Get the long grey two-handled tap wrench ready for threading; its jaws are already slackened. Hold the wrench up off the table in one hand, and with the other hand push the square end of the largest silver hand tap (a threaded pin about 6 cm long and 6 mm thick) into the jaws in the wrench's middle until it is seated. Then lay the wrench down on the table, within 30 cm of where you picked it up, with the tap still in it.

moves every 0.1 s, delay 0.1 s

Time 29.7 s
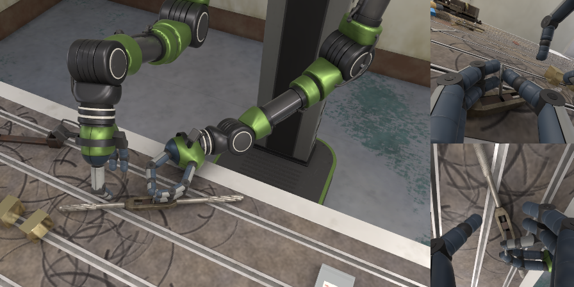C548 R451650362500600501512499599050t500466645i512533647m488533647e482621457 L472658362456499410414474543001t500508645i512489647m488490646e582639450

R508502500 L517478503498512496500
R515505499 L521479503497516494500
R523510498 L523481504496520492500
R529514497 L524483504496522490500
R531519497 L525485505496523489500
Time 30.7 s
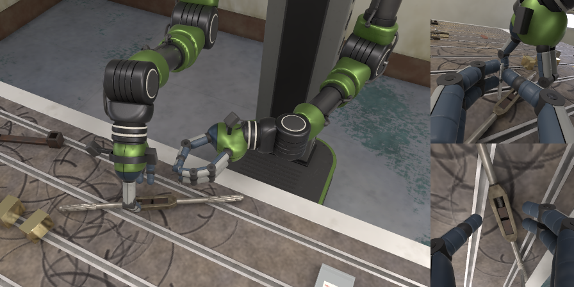C548 R464660361500600501512499599050t500466645i512533647m488533647e489625460 L487643365419504442442494581001t500508645i512489647m488490646e594641452

L516489503497516494500
R501501501 L510493503498510496500t500495498i500506498m500505498
hold
hold
hold
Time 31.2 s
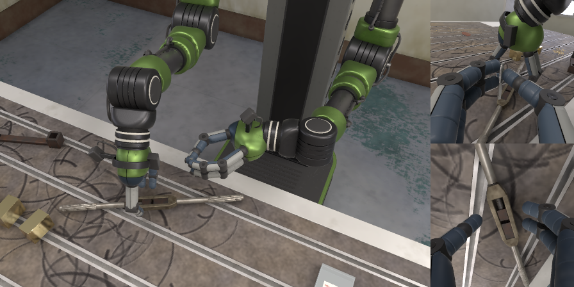C548 R465662361500600501512499599050t500466645i512533647m488533647e489625460 L492641366411509456456500590001t500508645i512490647m488490646e594641449

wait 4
R500499500
hold
hold
hold
R500504501t500502500i500498500m500498500
R500508501t500505500i500495500m500495500
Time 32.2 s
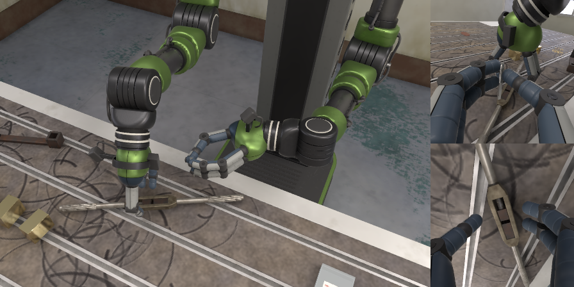C548 R465662361500600501512499599050t500466645i512533647m488533647e489625460 L492641366411509456456500590001t500508645i512490647m488490646e594641449

R500512502
R500512502t500505500i500495500m500495500
R500510502t500505500i500495500m500495500
R500507501t500505500i500495500m500495500
R500504501t500505500i500495500m500495500
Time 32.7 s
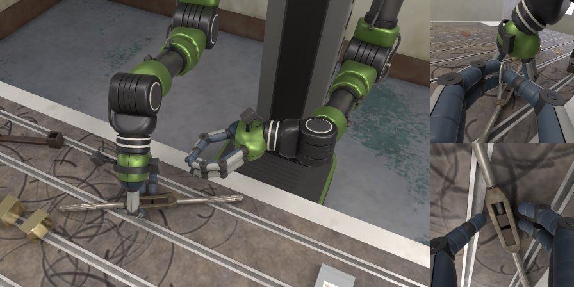C548 R464666361500600501512499599038t500472646i512527647m488527647e489625460 L492641366411509456456500590001t500508645i512490647m488490646e594641449

Rt500505500i500495500m500495500
Rt500505500i500495500m500495500
Rt500505500i500495500m500500499
Rt500501500i500495500
Ri500495500
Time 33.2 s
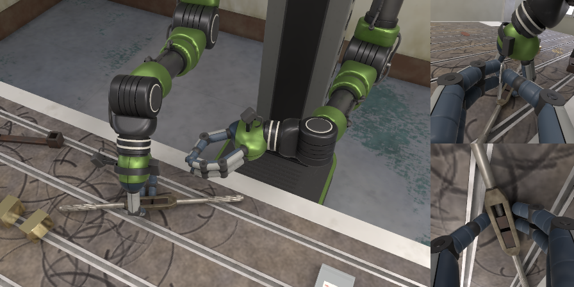C548 R464667361500600500512500599027t500478646i512519647m488524647e489625461 L492641366411509456456500590001t500508645i512490647m488490646e594640449

Rt500506498i500496499m500495499
Rt500519493i500487495m500485496
Rt500530485i500479490m500477492
Rt500532483i500476489m500476491
Rt500531484m500476491
Rt500530485
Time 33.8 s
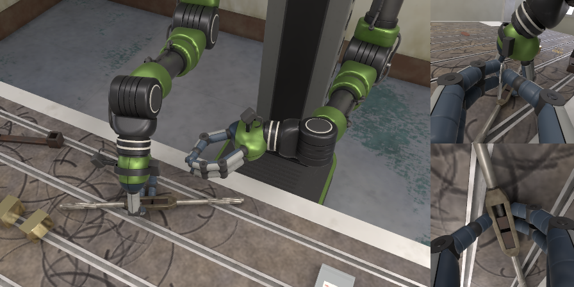C548 R464667361500600500512500599022t500481644i512518646m488522646e489625460 L492641366411509456456500590001t500508645i512490647m488490646e594641449

R501498502t500529485 L500499501
R501489502500498500500 L497499500500504500500
R501478501500495500500 L494499498500510499500
R500471500499488500500 L489499497500516499500
R500469500499482500500 L486499496499520498500
R500472500499477500500 L482500495499523498500
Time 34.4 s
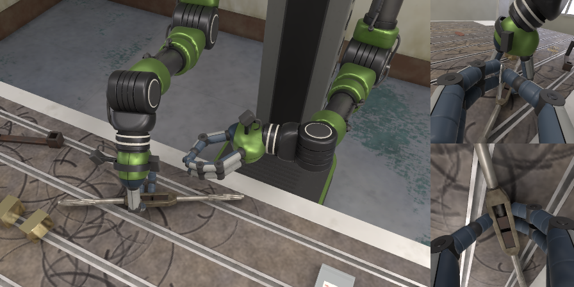C548 R464662361500600501505499600022t500481644i512518646m488522646e488625460 L489641366407509465465500594001t500508645i512490647m488490646e590639442

R500475500500476500500 L477500495499523498500
R500479500500477500500 L467500495500520498500
R500483501500480500500 L459500496500515499500
R501488501500486500500 L460500497500509499500
L467501499t500496499i500506497m500506498
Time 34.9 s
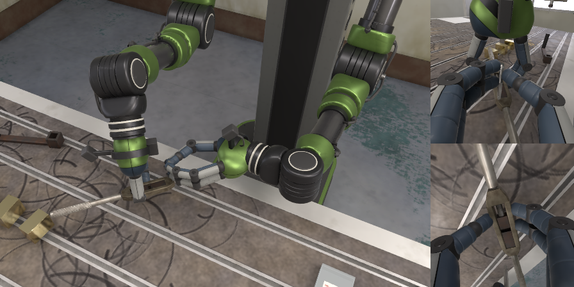C548 R464655361500600501478499598022t500481644i512518646m488522646e486623457 L480641364401511489489501599001t500508645i512490647m488490646e581632427

L477503500
L486504501
Rt500529486i500475489m500475490 L492504501
hold
hold
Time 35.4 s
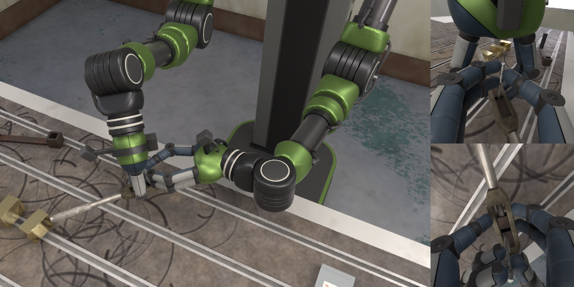C548 R464653361500600501472499596022t500481644i512518646m488522646e485622457 L470643363401511493493501600001t500509646i512491646m488490646e574627422

R500498501
hold
hold
L501499500501502501500
L501499500502504501500
hold
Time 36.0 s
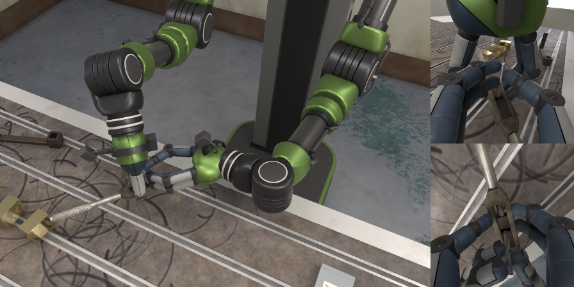C548 R464653361500600501472499596022t500481644i512518646m488522646e485622457 L470643363401511494494501600001t500509646i512491646m488490646e574626421

L501499500
hold
hold
hold
Lt500494497i500504498m500504498
L500500501
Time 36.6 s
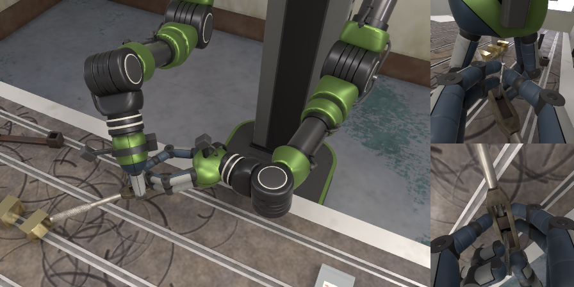C548 R464653361500600501472499596022t500481644i512518646m488522646e485622457 L470643363401511497497500600001t500509646i512491646m488490646e573625419

hold
hold
Rt500528487i500475488m500475489
hold
hold
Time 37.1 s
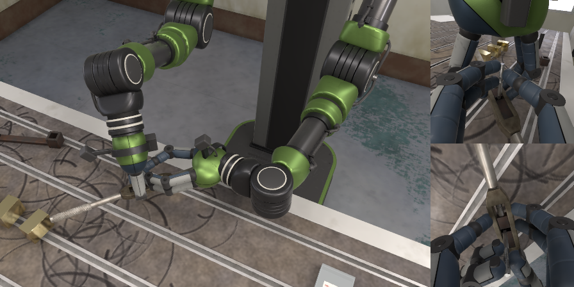C548 R464653361500600501472499596022t500480644i512518646m488521646e485622457 L470643363401511497497500600001t500509645i512490646m488490646e573625419

L500499502
hold
L500501502
L500502502
hold
hold
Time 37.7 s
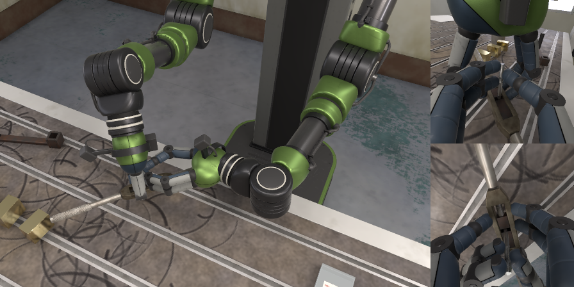C548 R464653361500600501472499596022t500480644i512518646m488521646e485622457 L469644363401511497496500600001t500509645i512490646m488490646e573625419

L501500501
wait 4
L501500501
L501501501
hold
L501501501m500506498
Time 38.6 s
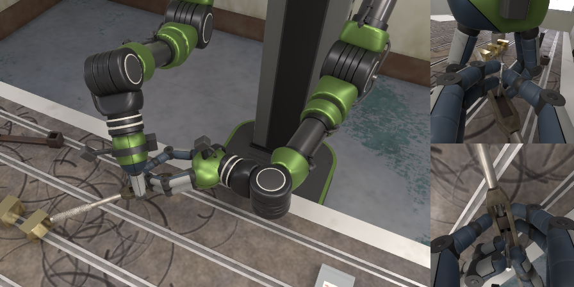C548 R464653361500600501472499596022t500480644i512518646m488521646e485622457 L469645363401511497497500600001t500509645i512490646m488490646e573625419

L501501501
L501502501
L501503501
L501505501
L501505502
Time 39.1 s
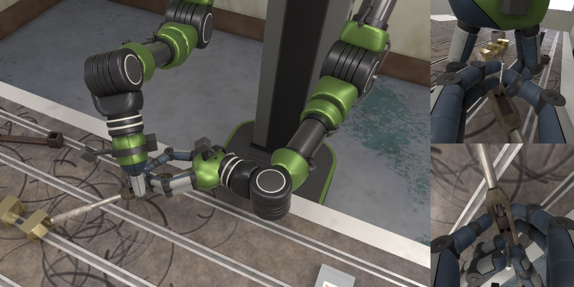C548 R464654361500600501472499596022t500480644i512517646m488521646e485622457 L470645363401511497497500600001t500509645i512490646m488490646e573625419

hold
hold
hold
L500502501
hold
hold
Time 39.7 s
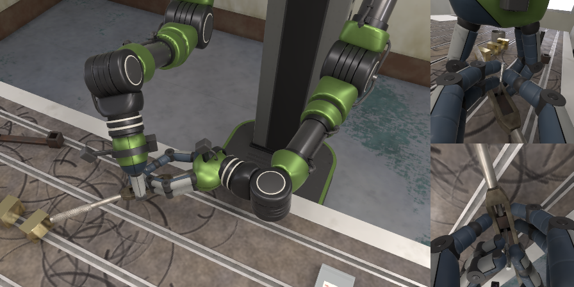C548 R464654361499600501472499596022t500480645i512517646m488521646e485622457 L470646363401510497497500600001t500509645i512490645m488490646e573625419

hold
Lt500496499i500503500m500504499
Lt500499500i500501500m500501500
Lt500501500i500499500m500499500
Lt500502500i500498500m500498500
Lt500503500i500496500m500497500
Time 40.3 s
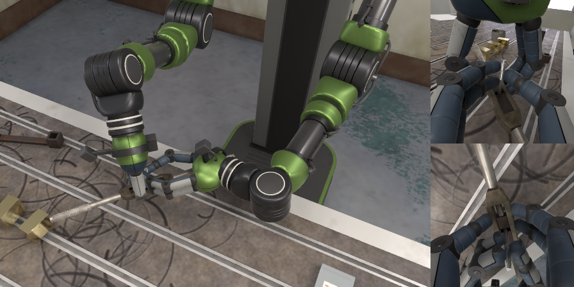C548 R464653361500600500472499596022t500480645i512517646m488521646e485622457 L470647363401511497496500600004t500511646i512489646m488489646e573625419

Lt500503500m500497500
Lt500503500i500498500
Lt500503500
hold
Li500499501m500499500
hold
L501498501
L502497501
Rt500528487m500474488 L507496502
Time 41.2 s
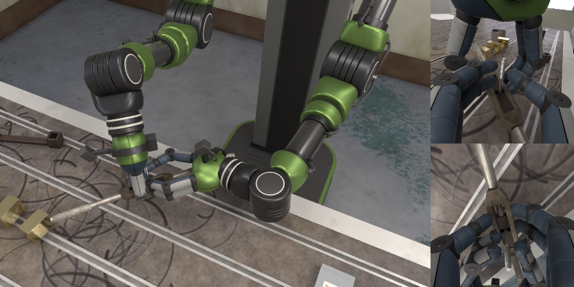C548 R464653361500600501472499596022t500480645i512517646m488521646e485622457 L470647363401511497496500600012t500515646i512486647m488486646e573625419

L514496502
L527496502
R501498501 L539494502
R501502501500505500500 L549490502
R501506501500510500500 L555485502
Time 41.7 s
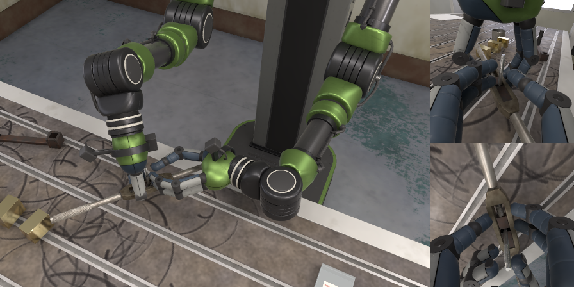C548 R464653361500600501472499596022t500480645i512517646m488521645e485622457 L476646363401511496496500600012t500515646i512486647m488485646e577628421

R501511501500516500500 L557479503
R501514501500519500500 L555475503
R500517501499522500500 L550474503
R500519501499522501500 L542476502
R500520502499519501500 L528483502
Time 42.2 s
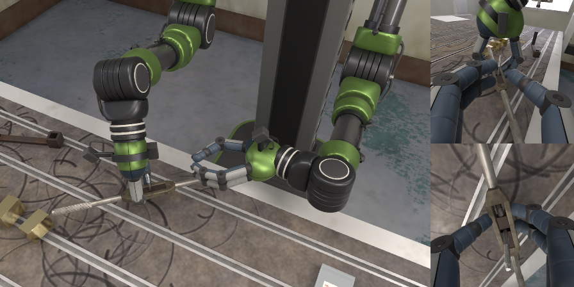C548 R464659361500600501493499600022t500480645i512517646m488521645e488624459 L498638364401511496496500600012t500515646i512486647m488485646e588634429

R500519502500515500500 L516491501
R500516501500510500500
R500513501500507500500 L502498501
R501508501
hold
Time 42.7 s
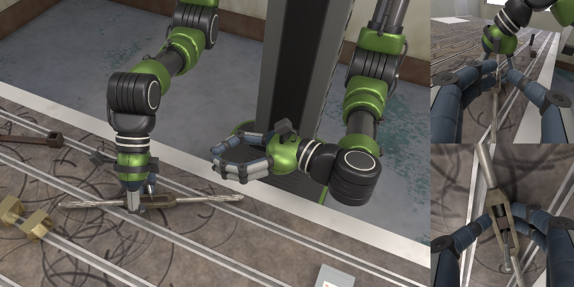C548 R464665361500600501510499599022t500480645i512517646m488521645e489625460 L503635364401511497496500600012t500515646i512486647m488485646e590635430

hold
hold
R500499501t500521492i500481492m500480492
Rt500507498i500493498m500493498
R500499501t500499500i500501500m500501500
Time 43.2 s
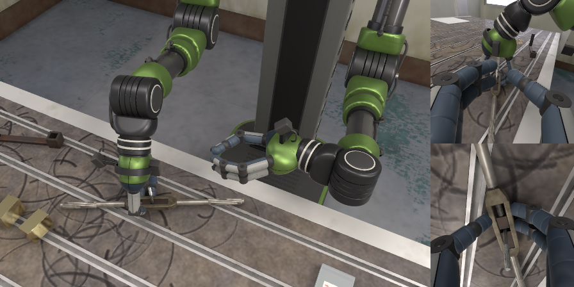C548 R464667361500600500512500599022t500480645i512517646m488521645e489626461 L503635364401511497497500600012t500515646i512486647m488485646e590635430

Rt500498500i500502500m500502500
Rt500497500i500503500m500503500
Rt500497500i500504500m500504500
Rt500489500i500513500m500511500
Rt500487500m500509501
Rt500487500m500506501
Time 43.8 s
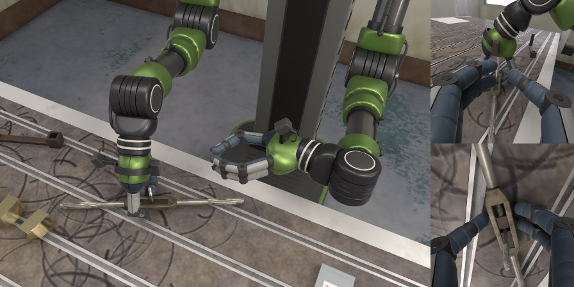C548 R464667361500600500512500599043t500469645i512528647m488531646e489626461 L503635364401511497497500600012t500515646i512486647m488485646e590635430

Rt500495500
Rt500500501m500501500
R500494501t500503500
R500487501
R500474501
R501463501
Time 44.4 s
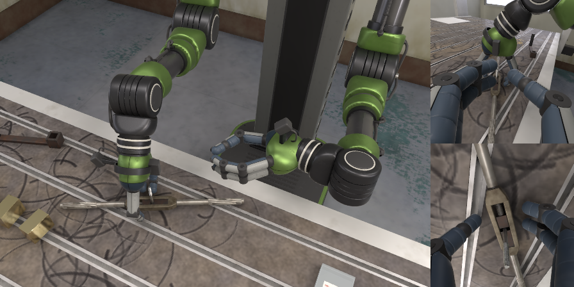C548 R464666361500600500512500599050t500465645i512533646m488533646e489625461 L503635364401511497497500600012t500515646i512486647m488485646e590635430

R501451501
R501445501
R500447501
R500456501
R500471501
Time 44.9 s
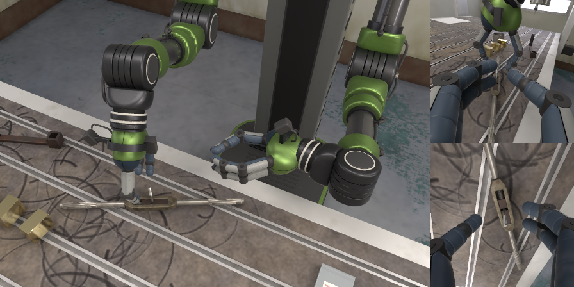C548 R464649361499600500512500599050t500466645i512533646m488533646e488623457 L503635364401511497497500600012t500515646i512486647m488485646e590635430

R500484501
hold
hold
hold
hold
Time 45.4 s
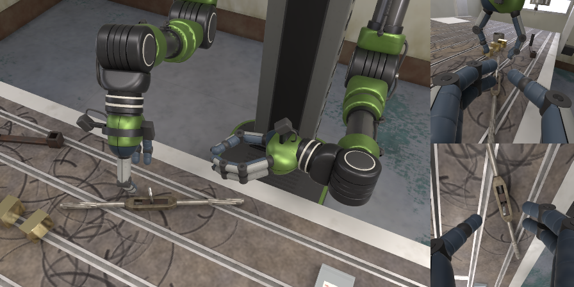C548 R464642361500600500512500599050t500466645i512533646m488533646e488621455 L503635364401511497497500600012t500515646i512486647m488485646e590635430

hold
hold
hold
hold
hold
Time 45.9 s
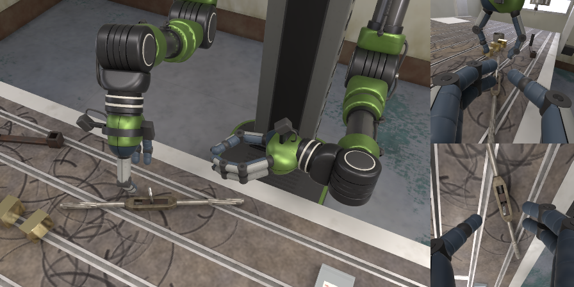C548 R464642361500600500512500599050t500466645i512533646m488533646e488621455 L503635364401511497497500600012t500515646i512486647m488485646e590635430

hold
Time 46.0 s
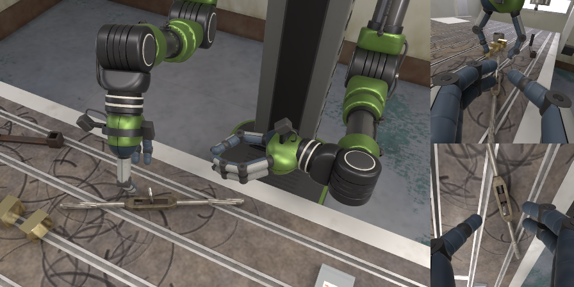C548 R464642361500600500512500599050t500466645i512533646m488533646e488621455 L503635364401511497497500600012t500515646i512486647m488485646e590635430

hold
hold
hold
hold
hold
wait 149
done
